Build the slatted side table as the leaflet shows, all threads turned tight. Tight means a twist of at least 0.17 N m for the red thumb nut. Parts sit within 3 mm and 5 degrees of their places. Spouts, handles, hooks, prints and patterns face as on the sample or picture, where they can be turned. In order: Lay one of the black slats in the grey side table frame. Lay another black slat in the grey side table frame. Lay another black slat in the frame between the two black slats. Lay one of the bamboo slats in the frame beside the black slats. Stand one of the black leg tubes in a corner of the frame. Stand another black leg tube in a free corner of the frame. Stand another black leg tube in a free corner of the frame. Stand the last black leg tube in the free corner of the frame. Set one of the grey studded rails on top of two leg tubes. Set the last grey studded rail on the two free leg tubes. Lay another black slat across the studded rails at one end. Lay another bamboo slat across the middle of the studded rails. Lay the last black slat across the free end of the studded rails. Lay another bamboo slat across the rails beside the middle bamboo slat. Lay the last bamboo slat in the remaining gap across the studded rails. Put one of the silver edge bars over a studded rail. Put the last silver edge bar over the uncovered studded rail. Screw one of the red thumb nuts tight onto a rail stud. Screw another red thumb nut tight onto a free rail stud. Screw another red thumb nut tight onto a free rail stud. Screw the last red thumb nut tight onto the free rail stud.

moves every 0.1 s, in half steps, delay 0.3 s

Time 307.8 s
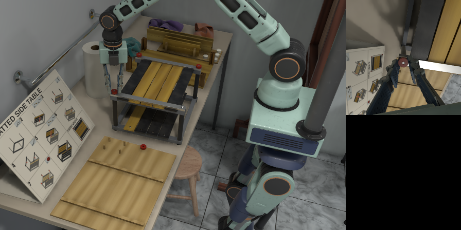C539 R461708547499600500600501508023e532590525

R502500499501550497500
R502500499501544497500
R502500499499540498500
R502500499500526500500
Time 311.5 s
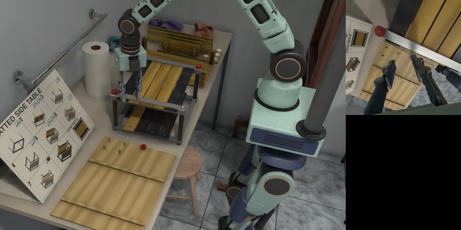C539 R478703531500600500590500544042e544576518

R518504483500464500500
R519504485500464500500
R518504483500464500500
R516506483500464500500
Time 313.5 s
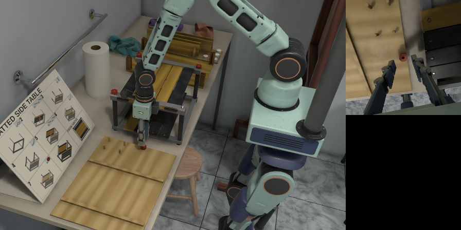C539 R490743519500600500521500598042e528593521

R500518500
R500530500
R500536500
R500530500
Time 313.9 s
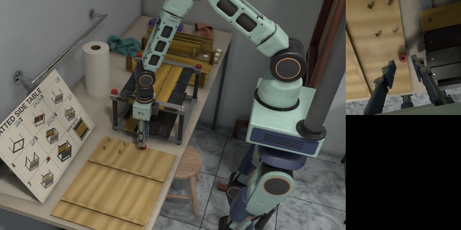C539 R490744519500600500521500598042e528594521

R500520500
hold
R500502500
hold
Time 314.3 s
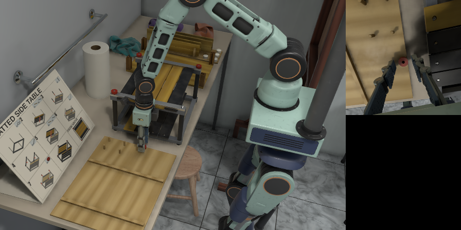C539 R490751519500600500521500598042e524599521

hold
R500500500500498500478
hold
R500500500500500500500
hold
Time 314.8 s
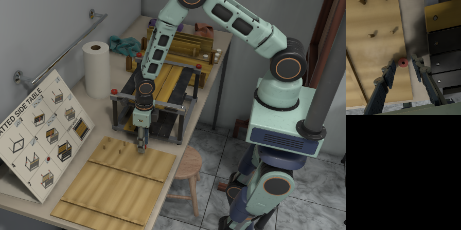C539 R490752519500600500521500598041e524600521

hold
hold
R500500500500500500495
hold
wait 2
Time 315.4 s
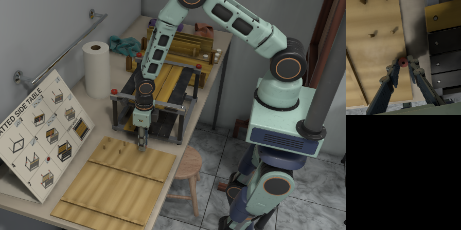C539 R490752519500600500520500598023e524600521

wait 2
R500492500
R500480500
R500458500
R500440500
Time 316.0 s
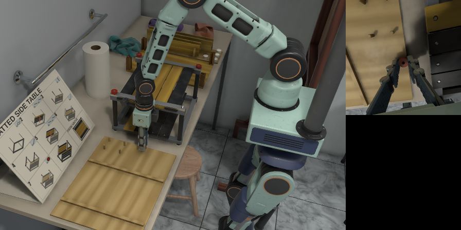C539 R490752519500600500520500598022e524600521

R501422502
R503408501500498500500
R508402502500496500500
R516402505499492498500
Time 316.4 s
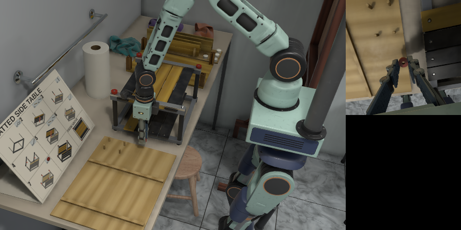C539 R490741519499600500520500598022e528593521

R525404509499486498500e574440515
R535410511499482498500e579444512
R548418513499476498500e582446506
R559424516501470497500e584450500
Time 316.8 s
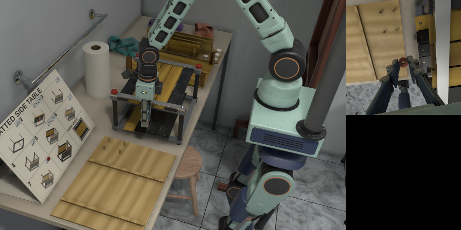C539 R493719520499600500516500599022e542578522

R564438518501466497500
R565450520499466498500
R567454519499466498500
R566454517499466498500
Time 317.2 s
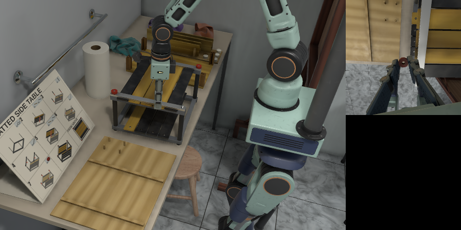C539 R504701523499600501496499600022e560566523

R556460515500470500500
R546470514499474498500
R533494512501480497500
R523516508501488497500
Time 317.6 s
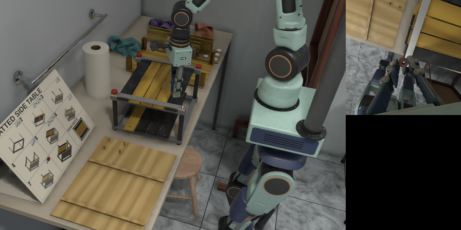C539 R517692527499600500473500596022e578558519

R511526503500494500500
R503522501500496500500
R500512500500488500500
R500504500500472500500
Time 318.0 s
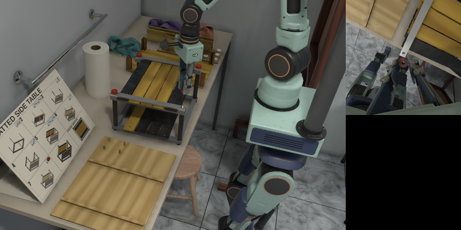C539 R525691529500600500458500591022e585557515

R500500500500444500500
R500500500500418500500
R500500500500410500500
R500500500500408500500
